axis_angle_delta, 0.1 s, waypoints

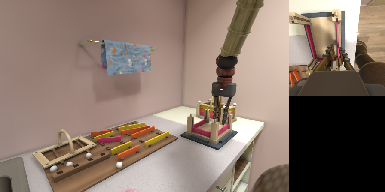R 447 -401 103, 1 1 -100, -100 -8 -1, 18. Base. Camera 115 313 351, 78 -60 -18, -61 -79 -1

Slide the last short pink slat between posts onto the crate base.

position: 1.0 1.1 2.2; rotation: 0.48 0.44 0.76 0.8; gripper: 1.4
base: 0.0 0.0 0.0
